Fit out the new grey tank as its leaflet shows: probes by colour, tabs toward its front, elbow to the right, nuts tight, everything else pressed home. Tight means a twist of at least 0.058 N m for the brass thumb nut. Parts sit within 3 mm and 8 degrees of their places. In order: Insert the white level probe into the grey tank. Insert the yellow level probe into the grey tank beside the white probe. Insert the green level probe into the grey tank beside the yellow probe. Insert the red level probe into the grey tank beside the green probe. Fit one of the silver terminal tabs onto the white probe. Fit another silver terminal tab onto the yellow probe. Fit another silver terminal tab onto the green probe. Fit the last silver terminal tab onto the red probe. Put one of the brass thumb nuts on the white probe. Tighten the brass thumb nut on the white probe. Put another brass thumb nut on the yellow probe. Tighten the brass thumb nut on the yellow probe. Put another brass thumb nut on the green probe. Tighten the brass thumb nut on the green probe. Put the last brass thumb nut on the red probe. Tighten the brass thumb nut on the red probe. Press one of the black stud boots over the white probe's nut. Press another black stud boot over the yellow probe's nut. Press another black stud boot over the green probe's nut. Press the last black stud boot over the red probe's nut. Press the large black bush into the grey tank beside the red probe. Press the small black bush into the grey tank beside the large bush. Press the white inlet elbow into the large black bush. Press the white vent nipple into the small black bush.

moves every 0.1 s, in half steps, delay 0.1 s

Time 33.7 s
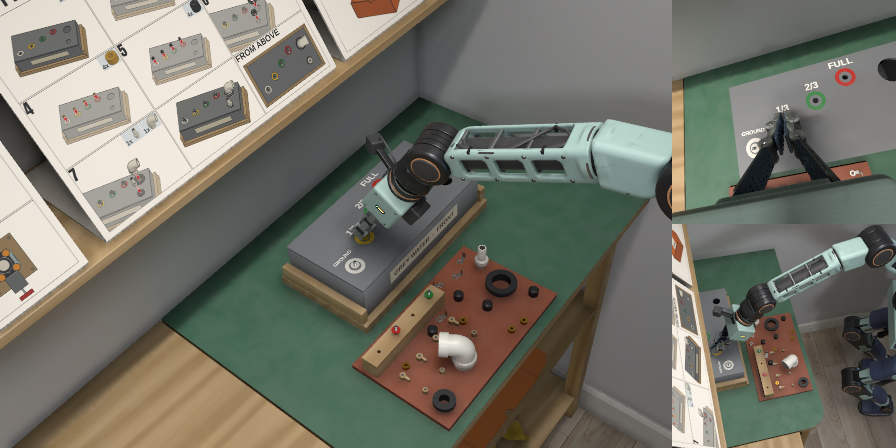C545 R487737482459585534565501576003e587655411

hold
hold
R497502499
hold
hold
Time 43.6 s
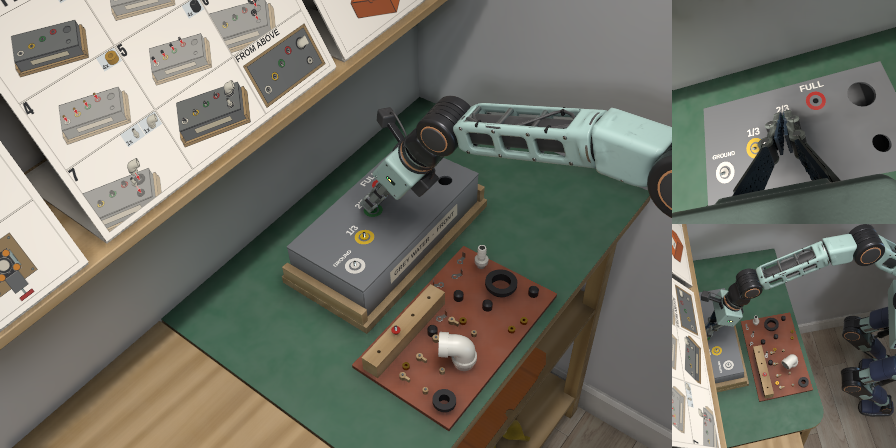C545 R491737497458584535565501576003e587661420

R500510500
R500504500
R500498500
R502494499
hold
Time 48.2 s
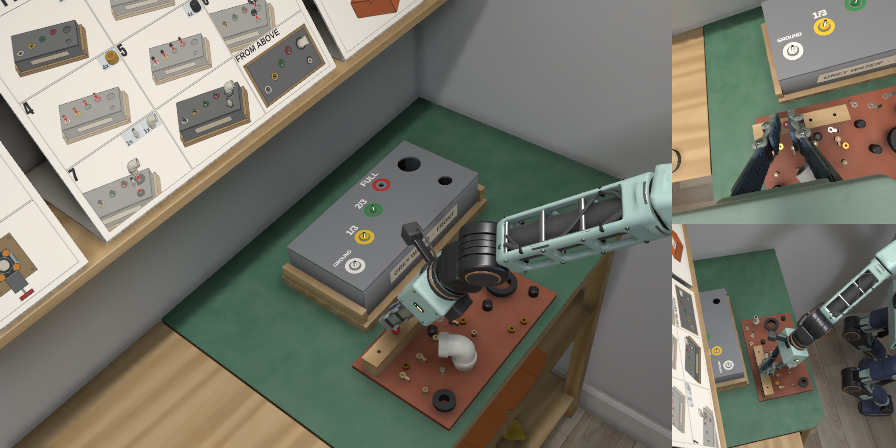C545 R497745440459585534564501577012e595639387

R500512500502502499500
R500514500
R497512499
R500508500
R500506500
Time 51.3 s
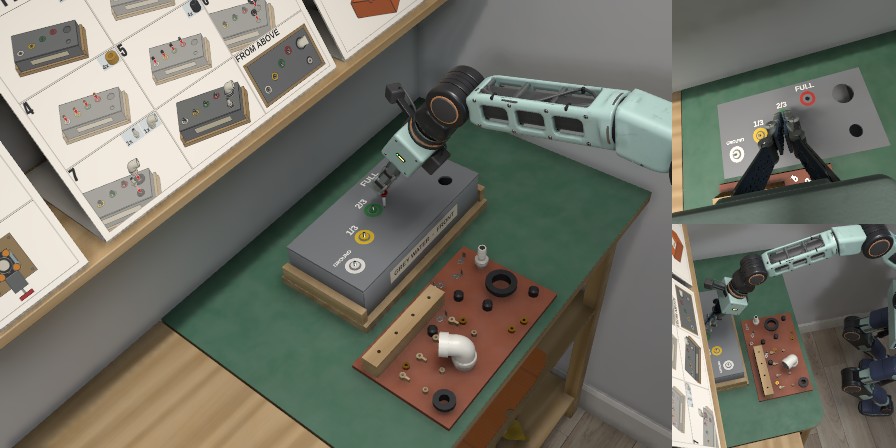C545 R496725498460585533565501576003e591657419

R497498566
R497500534
R498504512
R500512504
R501510502
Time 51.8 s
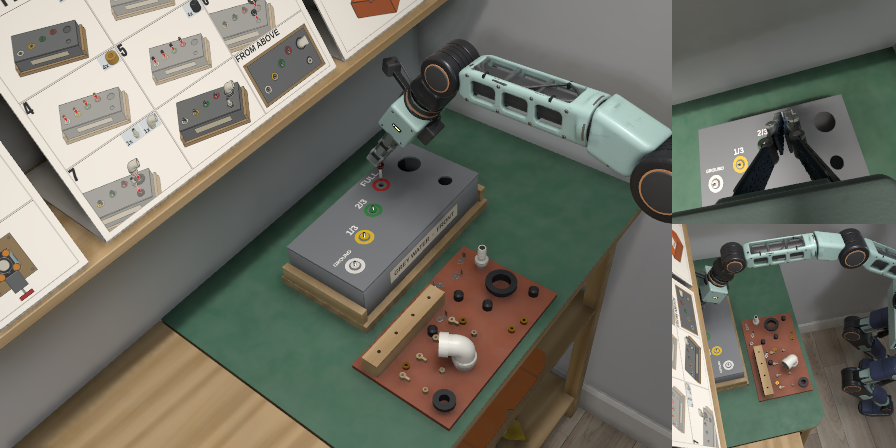C545 R496725513459585534565501576003e587670428

hold
hold
hold
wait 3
R499502498
R499504498
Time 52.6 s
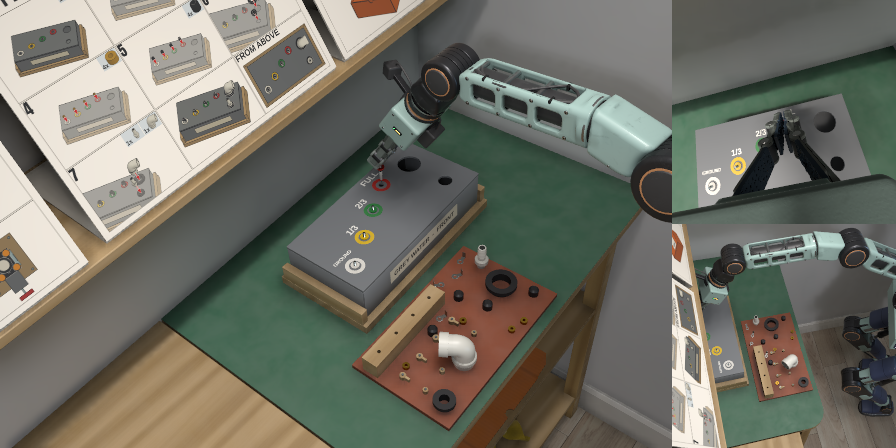C545 R496726514459585534565501576003e587670428

R500506500
R500508500
R500510500
R500510500
R500510500
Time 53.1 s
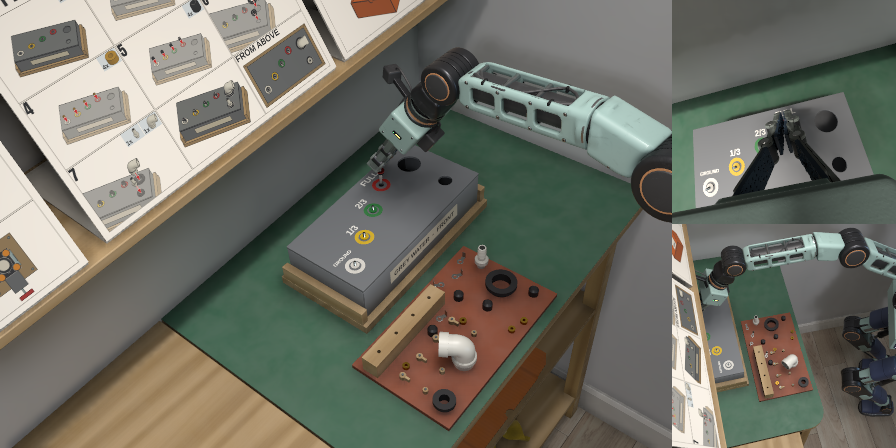C545 R496728513459585534565501576003e587670428

R500512500
R500510500
R500506500
hold
hold
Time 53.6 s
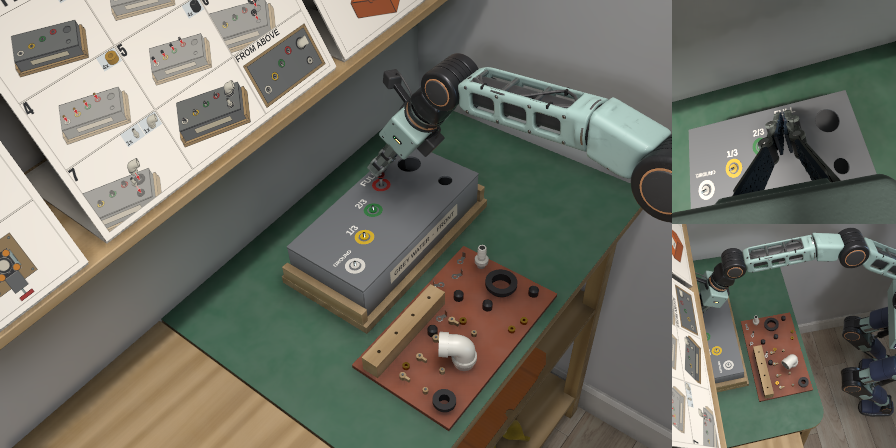C545 R496731513459585534565501576003e587670428

hold
R500502500
R500504500
R500510500
R500514500
R500518500
R500522500497500499500
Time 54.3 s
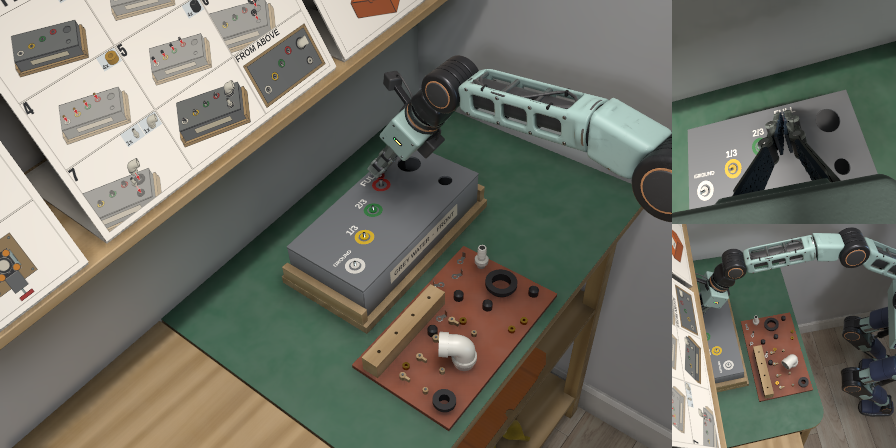C545 R496731513459584534565501576003e588670428

R500526500
R500524500
R500528500
R500532500
R500536500
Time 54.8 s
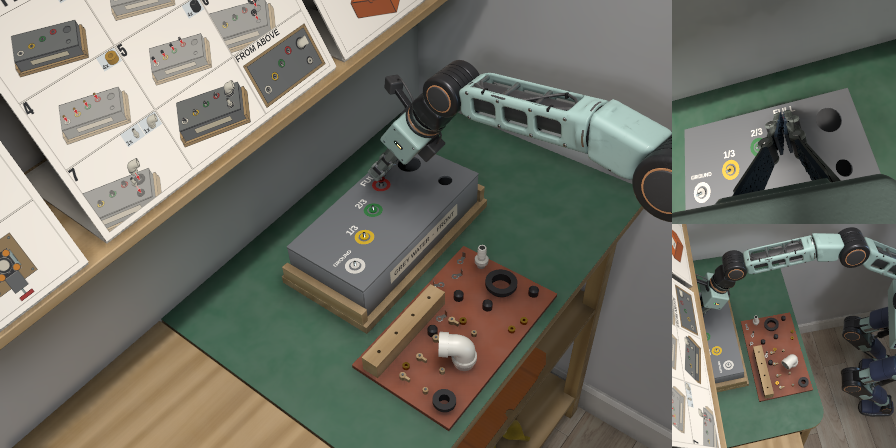C545 R496733513458584534565501576003e588670429

R500542500
R500546500
R500542500
R500536500
R500532500
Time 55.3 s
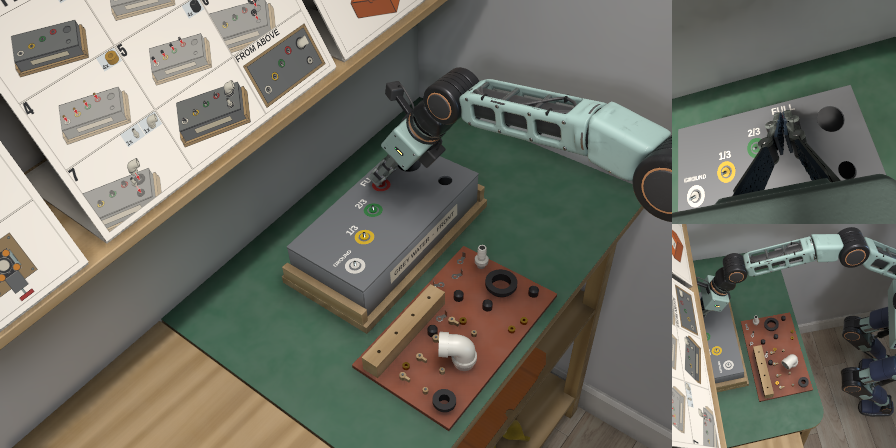C545 R496737513458584534565501576003e588670429

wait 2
R500524500
R500518500
R500510500
R500504500
R500498500
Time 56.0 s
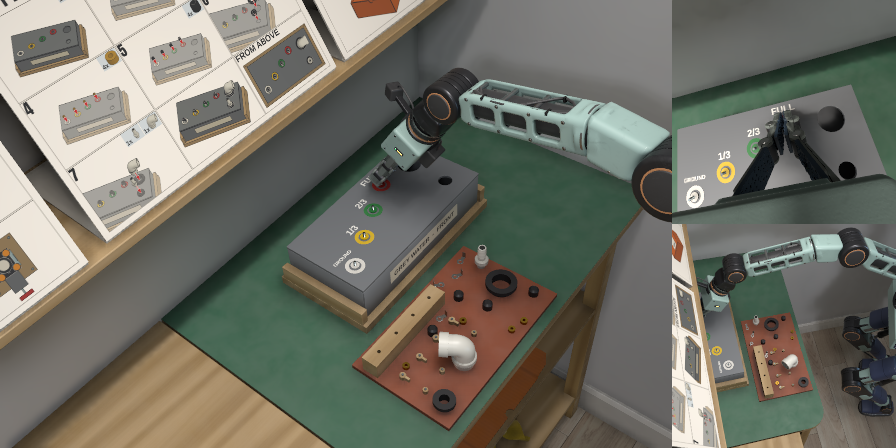C545 R496737514459584534565501576003e588670429

R500494500
hold
hold
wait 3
R500496500
R500498500500500500512
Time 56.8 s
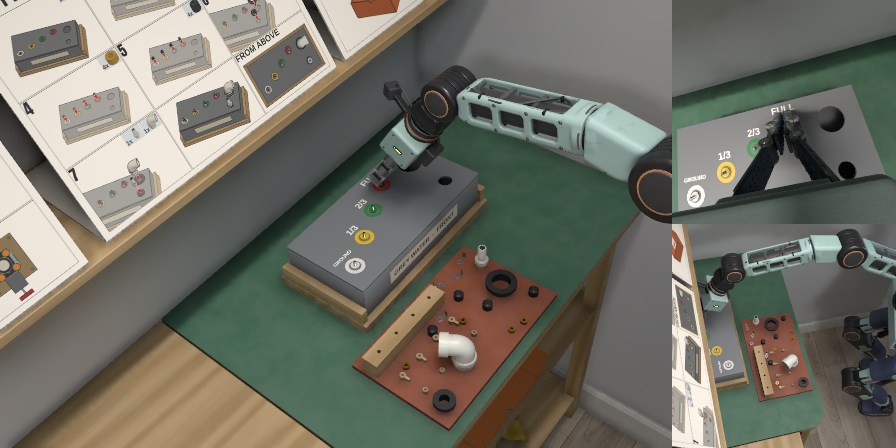C545 R496737514460585533565501576003e587671429

R500500500
hold
R501506497500500500500
hold
hold
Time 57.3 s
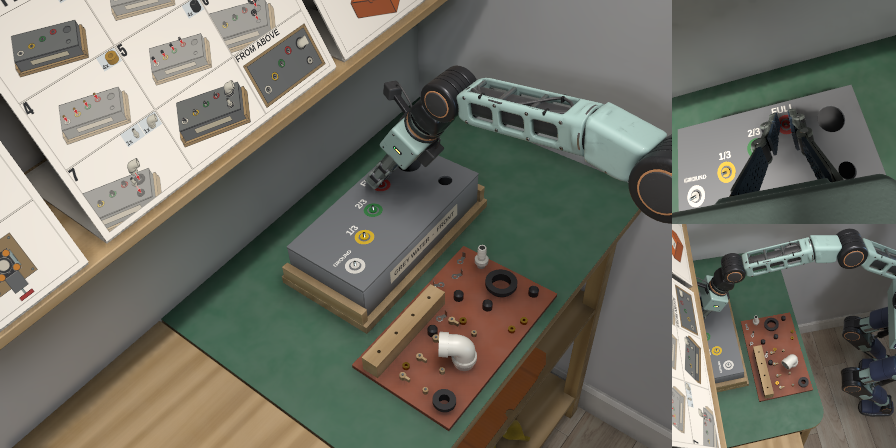C545 R496737513459585533565501576018e587671429

hold
R506486493500494500500
R514474486500486500496
R533476465500470500500
R552490442500454500500
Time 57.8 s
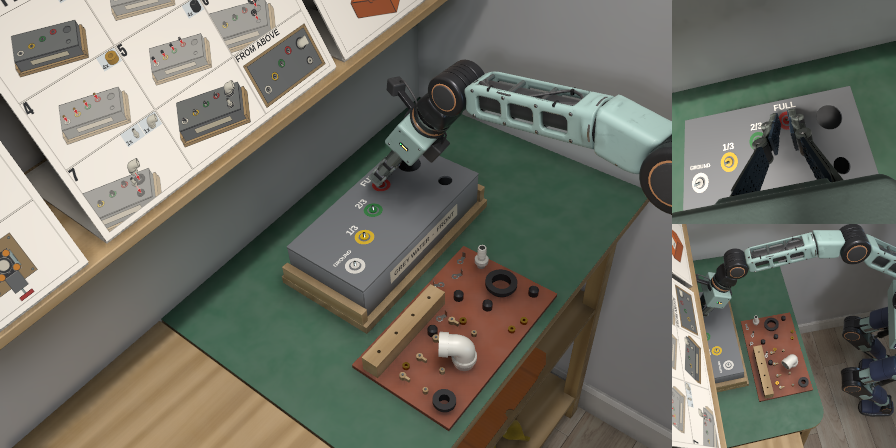C545 R498733511457585530559501581014e590668429

R567494420500438500500
R573498409500428500500
R576504408497426499500
R576512408497426499500
R571536414497430499500
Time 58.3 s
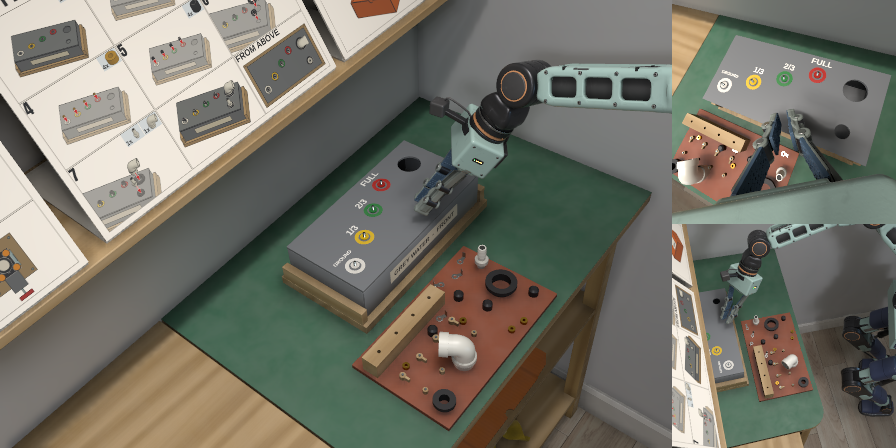C545 R516733489447585502502500600014e615653430

R560562425497440499500
R540582451497460499500
R523582473497478499500
R510562487497490499500
R502536495
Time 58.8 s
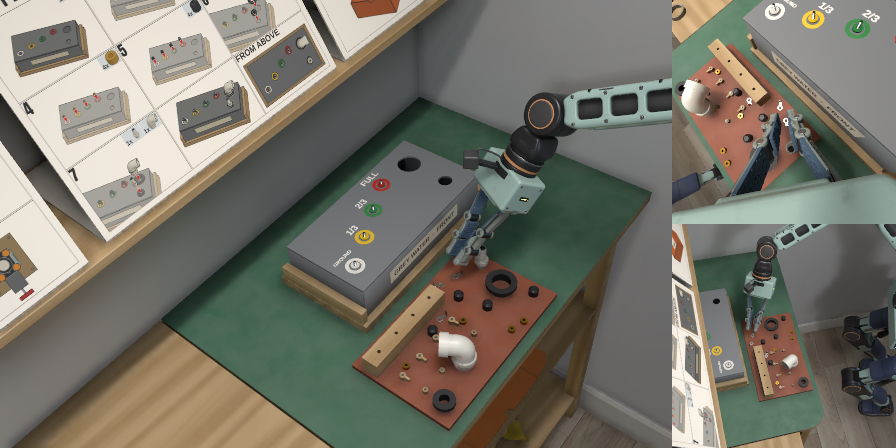C545 R528750475450584481464500593014e626656437

hold
R500504500
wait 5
R501502502
R501504502
R501508502
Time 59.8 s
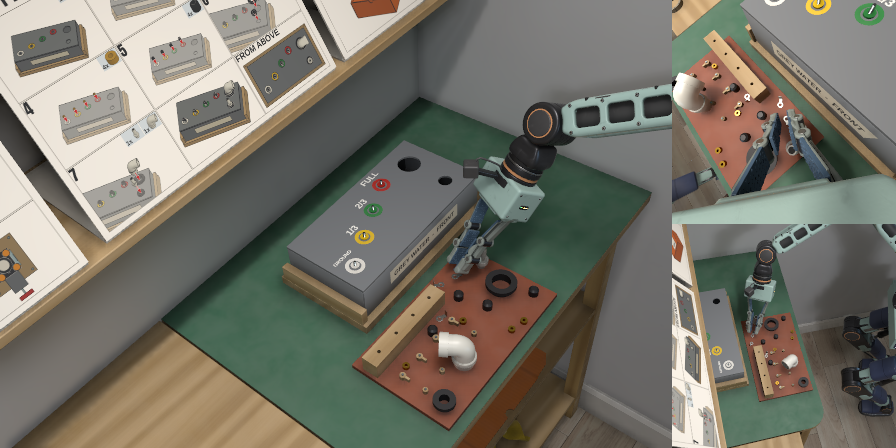C545 R528753475450585480464500593014e626659439

R501512502
R501516502
R501514502
R500510500
R500508500
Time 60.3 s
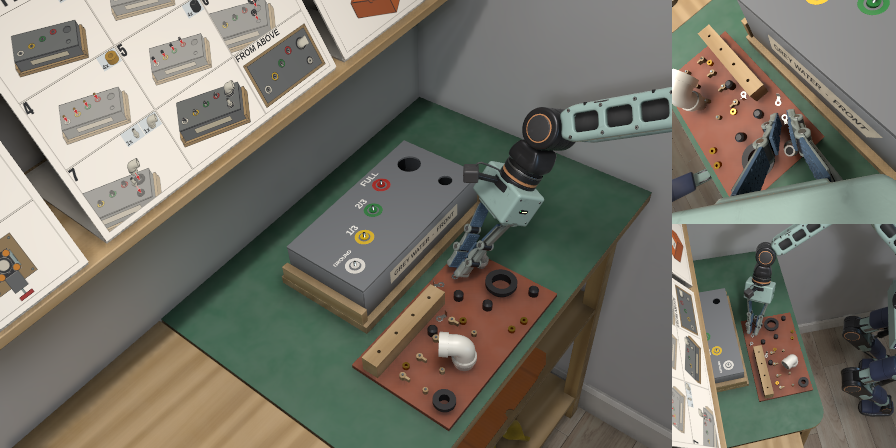C545 R528756475450584480464500593014e626660440

hold
hold
R500500500500500500486
hold
hold
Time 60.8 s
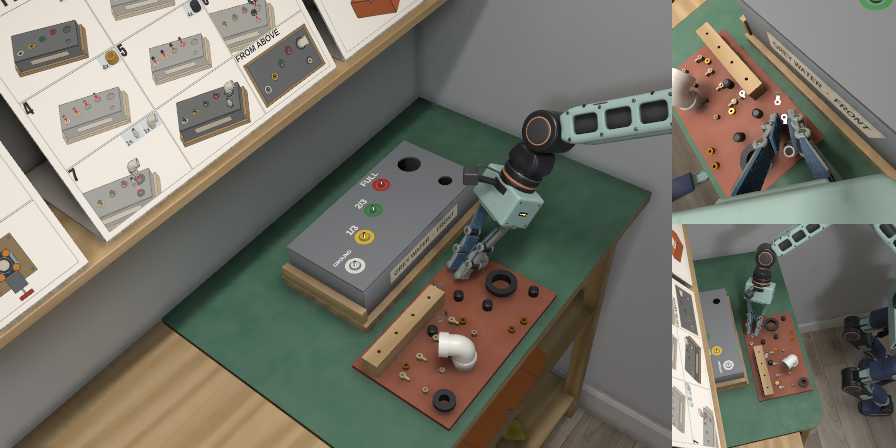C545 R528757475450585480464500593014e625661440

hold
hold
hold
hold
hold
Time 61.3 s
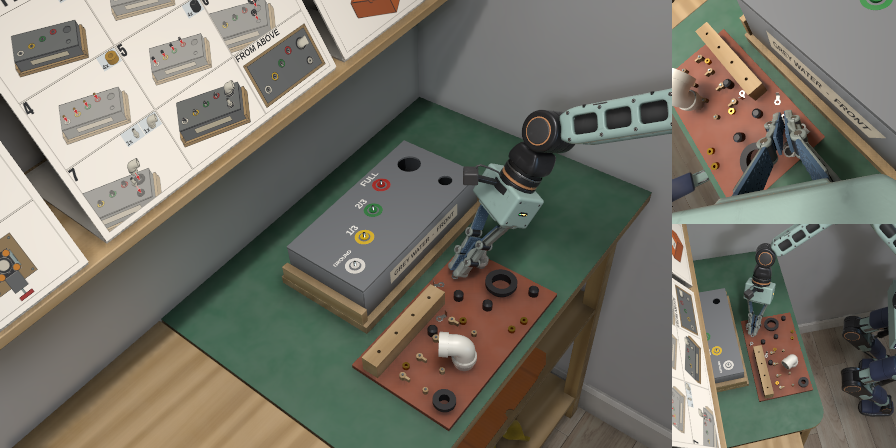C545 R528757475450585480464500593005e625661440

R500486500
R500468500
R500440500
R493416499500502500500
R475408493500514500500
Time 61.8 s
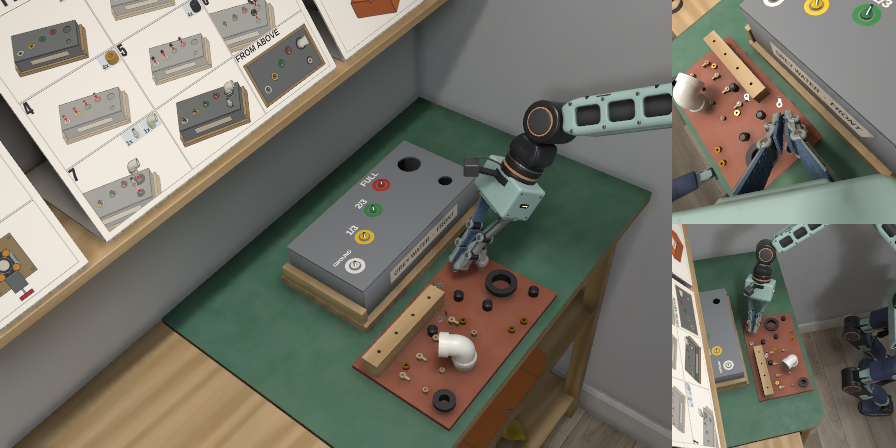C545 R528750475450584481464500593005e626658438

R451416486500528500500
R422446480500546500500
R399476475500560500500
R391494472500566500500
R391500472500568500500
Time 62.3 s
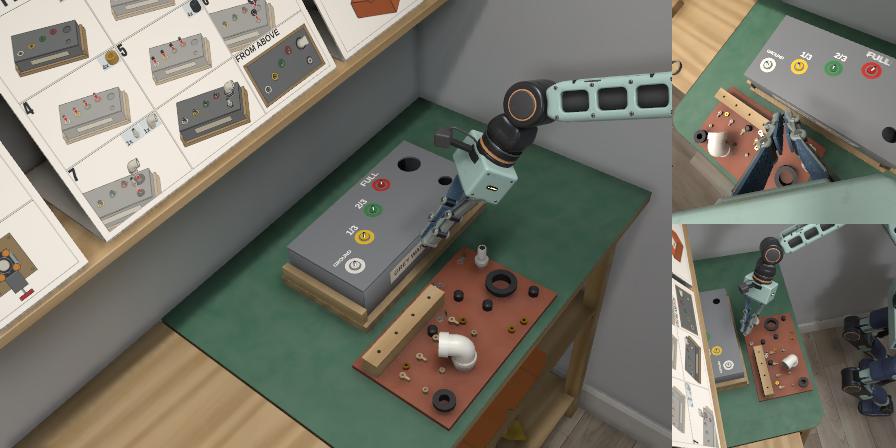C545 R512733471447585497496501600005e617647425

R398500473503564501500
R408498476503556501500
R434498482503540501500
R462500492503524501500
R486500497
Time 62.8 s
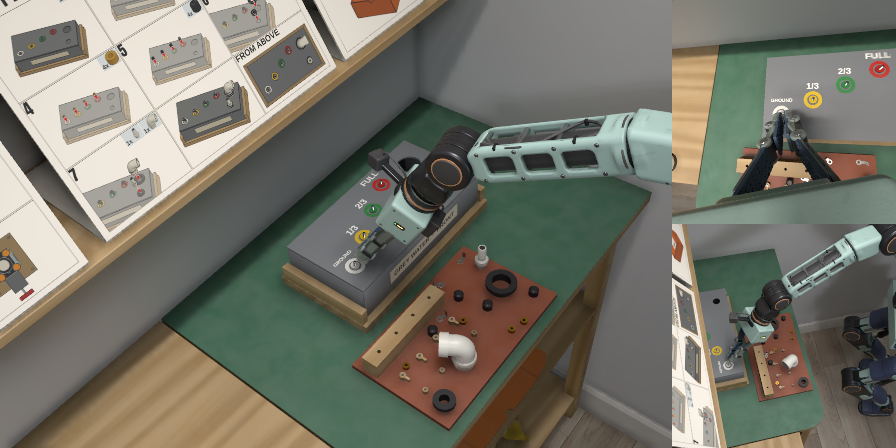C545 R487733464453585524547501589005e593647407

hold
hold
hold
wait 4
R500502500
hold
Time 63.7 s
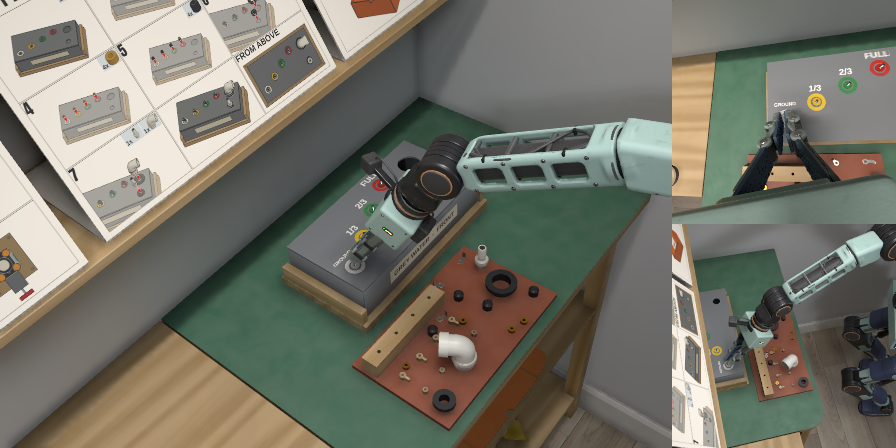C545 R485733464454585526550501586005e591648405

R500504500
R500504500
R500506500
R500506500
R500506500
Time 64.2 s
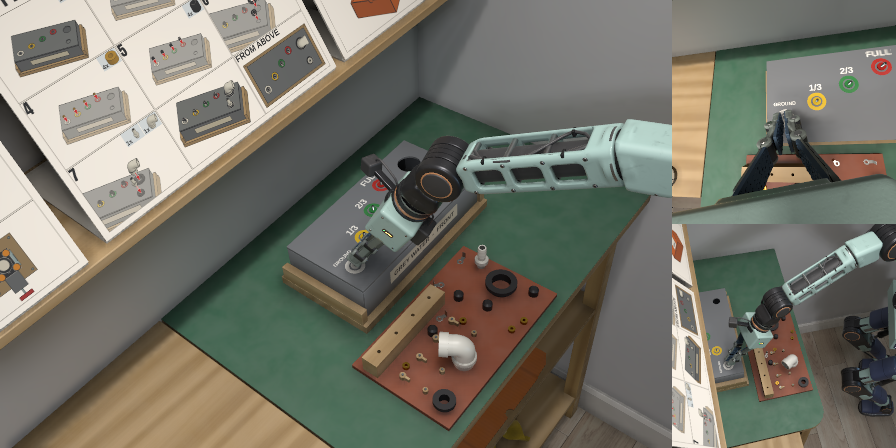C545 R485734464454585526550501586005e591648405

R500504500
hold
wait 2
R500504500
R500508500
R500508500
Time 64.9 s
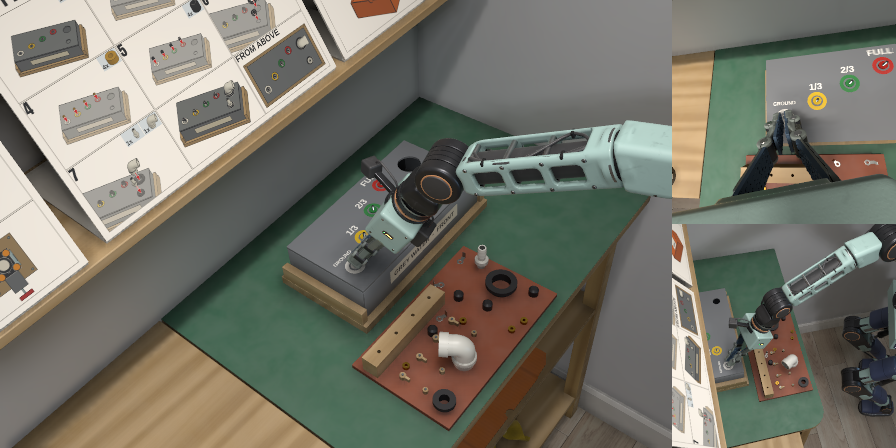C545 R485735464454585526550501586005e591648406

R500506500
R500504500
R500502500500500500510
hold
hold
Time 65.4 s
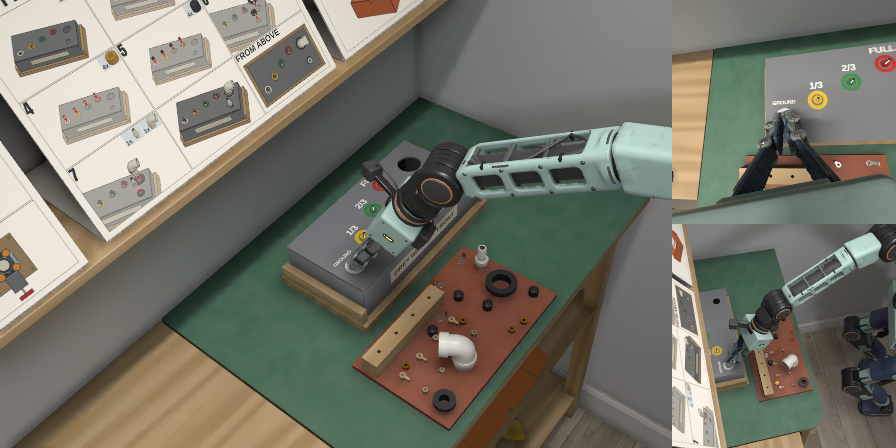C545 R485736464454585526550501586006e590649406

hold
hold
hold
R500488500
R503476501
R511476506499502498500
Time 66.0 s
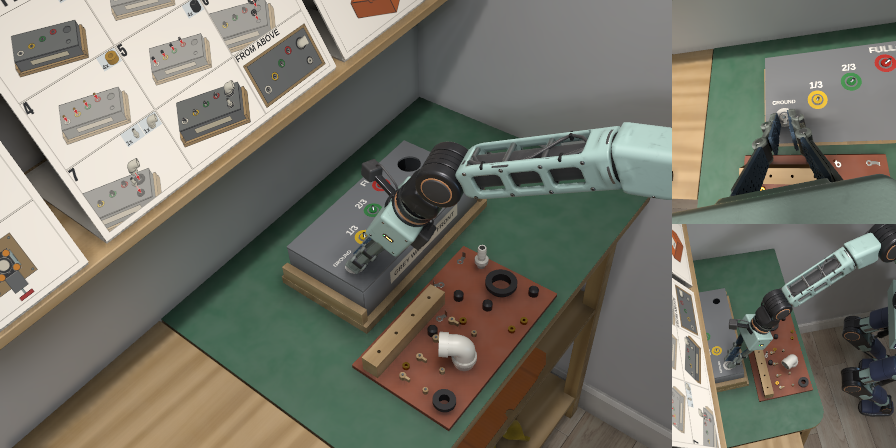C545 R485736464454585526550501586016e591648406

R522486512496502495496
R548494526494504492500
R576498538493504488500
R592500544492506486500
R601502549489506485500
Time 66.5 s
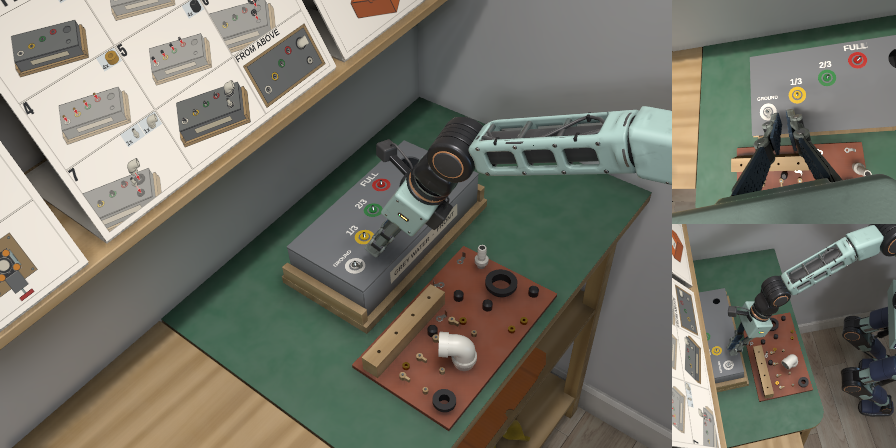C545 R496732469460588524553501585012e595646407

R603512550489506483500
R601522551489506483500
R590546545491506484500
R571568535493506488500
R546578522
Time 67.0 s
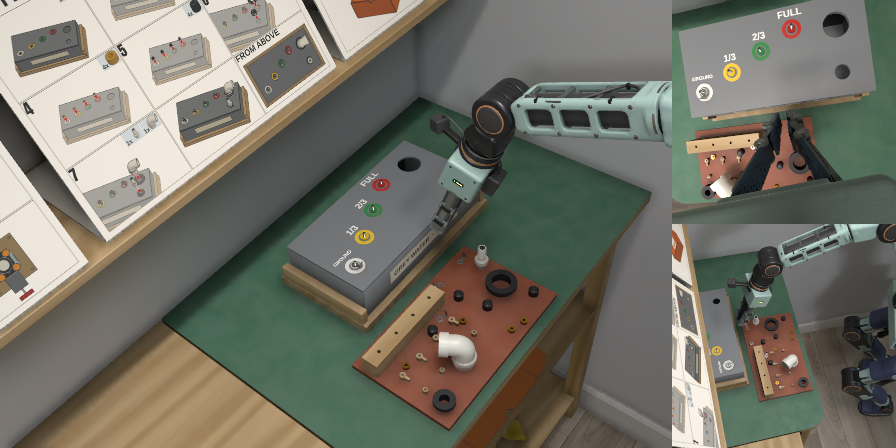C545 R522737482474595517557501582012e603645413

R524576512498502496500
R508550503499500498500
R503530501
R500508500
hold
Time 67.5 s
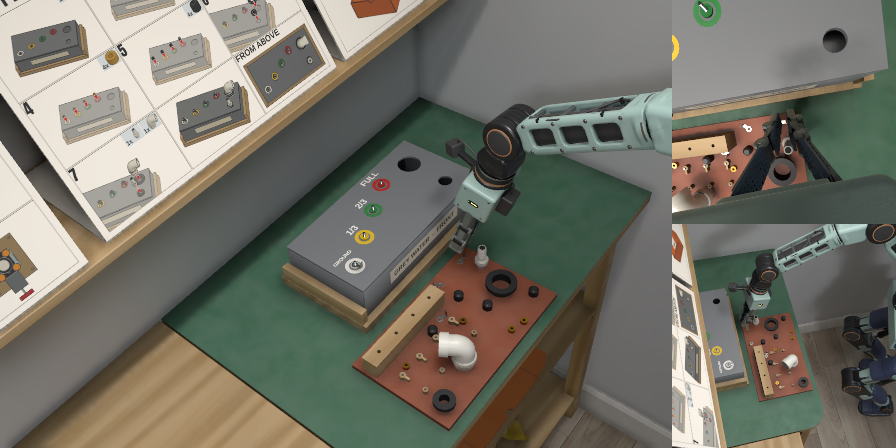C545 R529753486477596515559501581012e602649419

R500500500
hold
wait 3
R498504501500496500500
R498508501500492500500
R500512500
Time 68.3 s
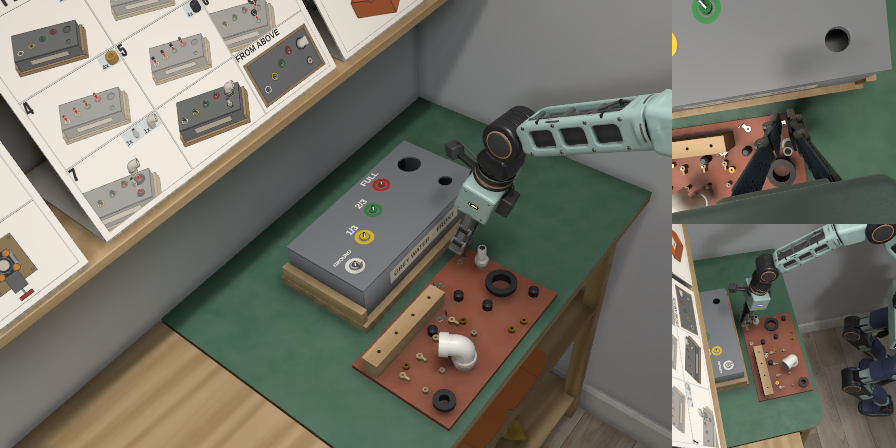C545 R529754486477596515557501582012e602650419

R500514500
R499514498
R500512500
R500508500
R500506500
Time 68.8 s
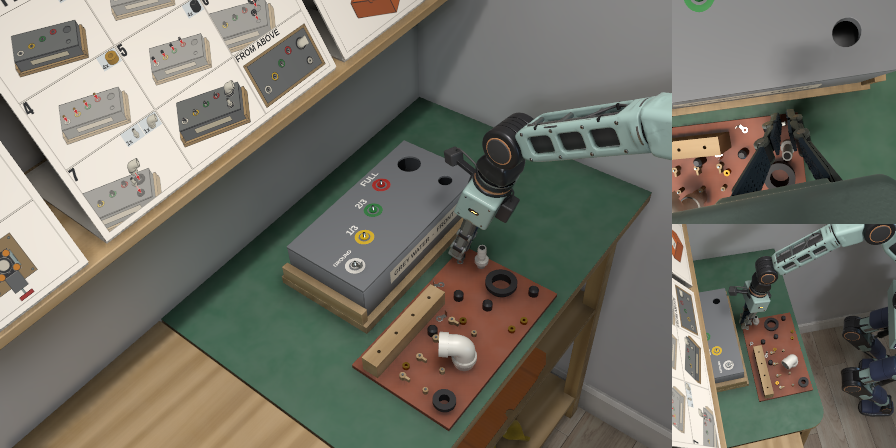C545 R529757486477596515556501583012e602651420

hold
hold
R500500500500500500488
hold
hold
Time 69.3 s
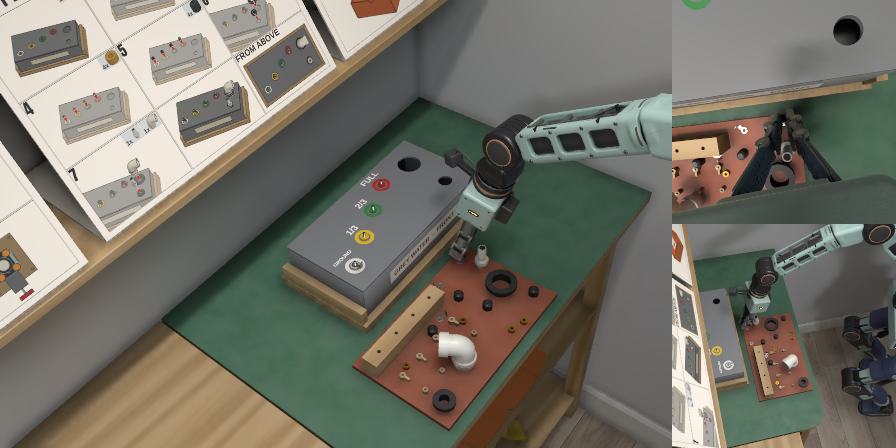C545 R529758486477596515556501583005e601651421

hold
hold
hold
hold
hold
R499488498500504500500
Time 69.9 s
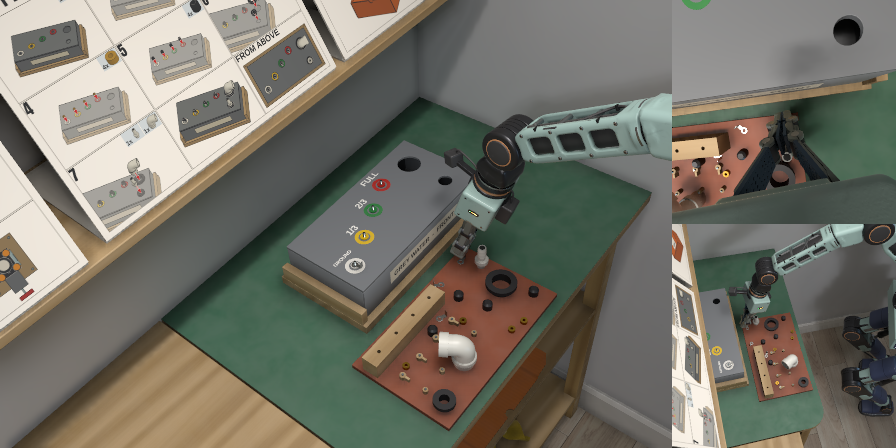C545 R529758486477596515556501583000e601651421

R499472498500510500500
R498456494500526500500
R497454493500542500500
R497468488499556498500
R496488486499564498500
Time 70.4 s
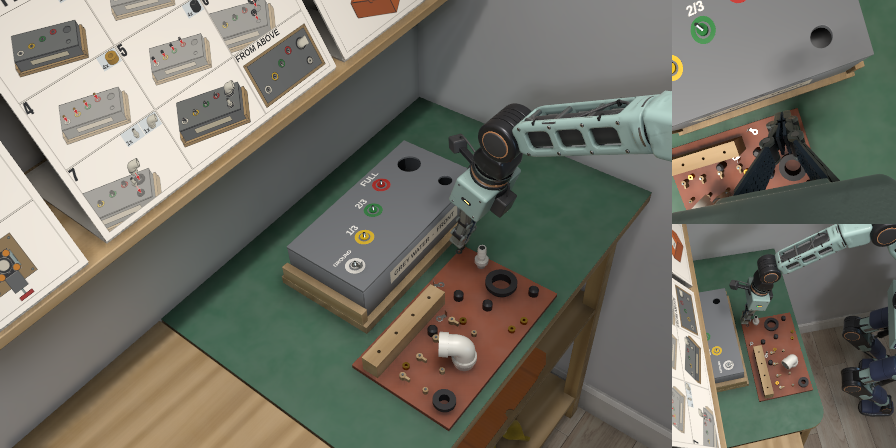C545 R528749484481596520574501567000e600648415

R494500485500570500500
R496500484502570499500
R498500486501570497500
R496500484500570500500
R496500484500570500500
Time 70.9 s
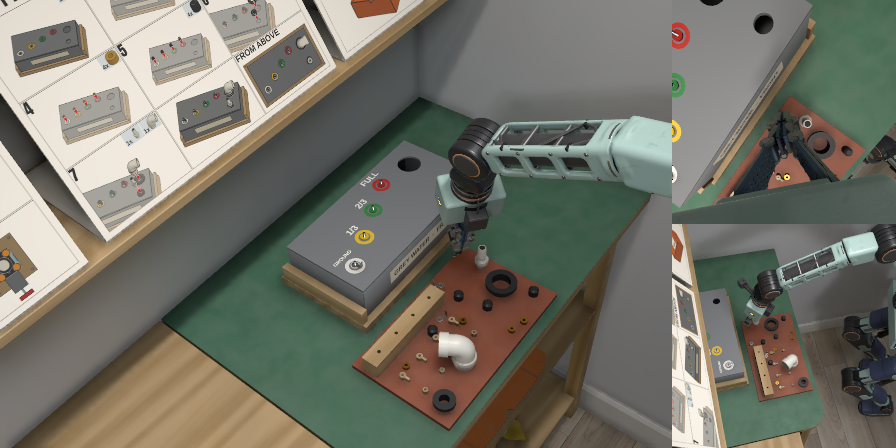C545 R527748480498596527600500508000e589649405

R498502484500568500500
R496502484500568500500
R495500483500568500500
R496502484500562500500
R498506486500550500500
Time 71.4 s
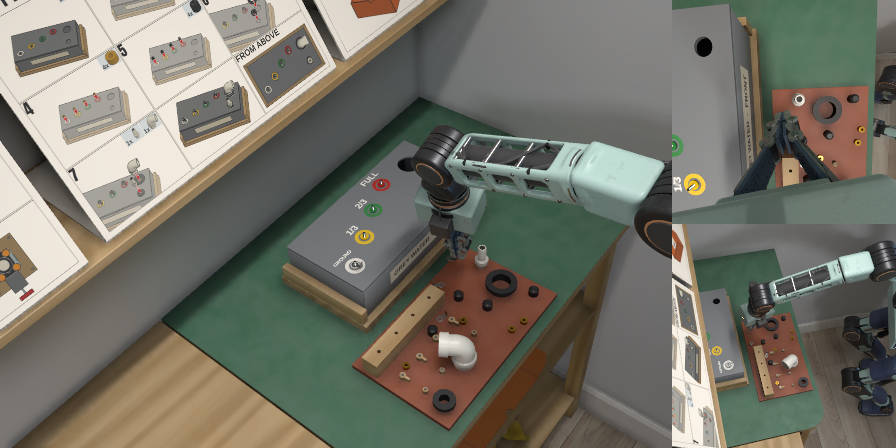C545 R526749475514596523585500447000e579656401

R501522491500530500500
R500536496500516500500
R499538498
R498528501
R500518500
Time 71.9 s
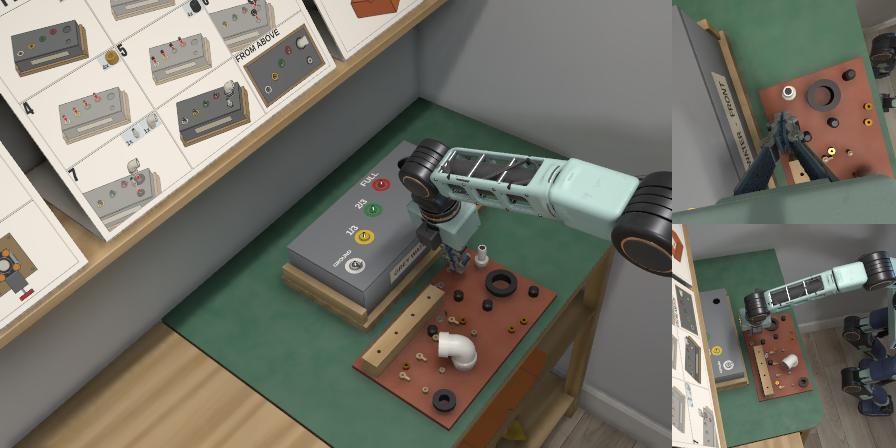C545 R526756474519596519572500430000e574662402

R500510500
R500506500
R500504500
hold
hold
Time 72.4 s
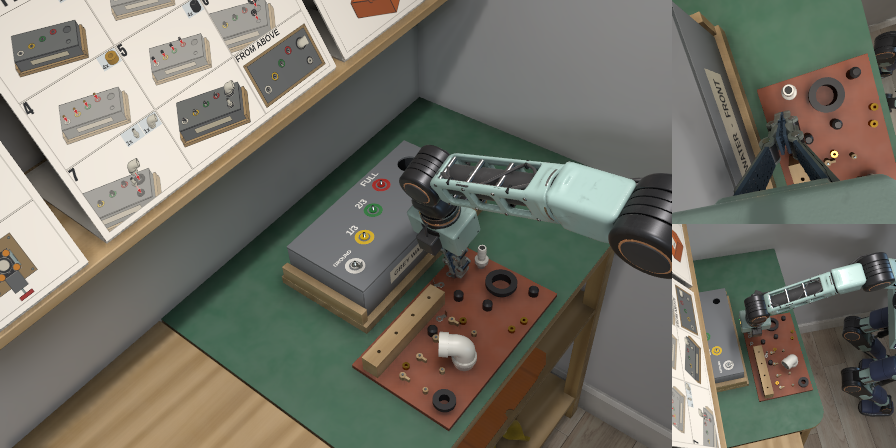C545 R526758474519596519572500431000e573663402

hold
R500500500500500500510
R500500500500500500509
hold
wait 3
R500486500500496500500
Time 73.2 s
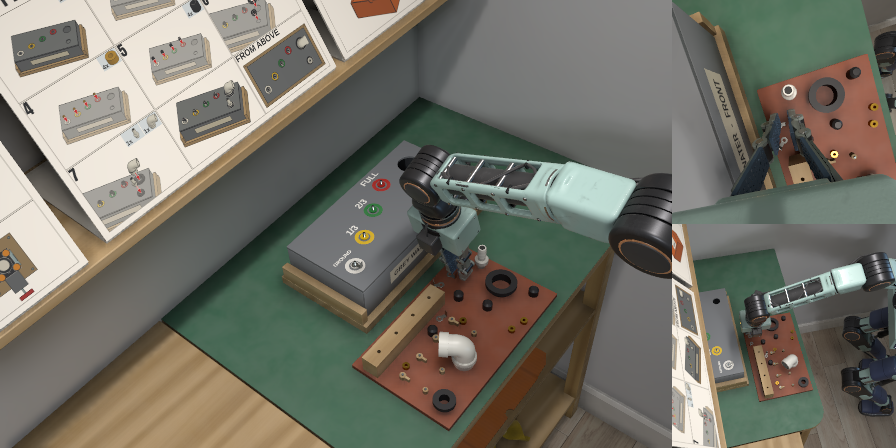C545 R526758474519596519572500431015e573663402

R500472500501488497500
R498470501505472496500
R497478499507454495500
R497486499509440496500
R497494499511432495500
